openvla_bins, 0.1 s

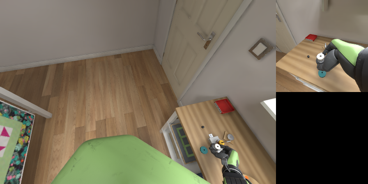R 413 296 597, -16 -2 99, 96 -25 15, 19, tips 15 23 124, 15 70 125, 6 45 63, -10 42 56. Base. Camera 789, 0 -51 -86

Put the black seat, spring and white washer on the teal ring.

128 131 131 128 128 127 11 128 128 128 128 128 128 128 128 128 128 128 128 128 128 128
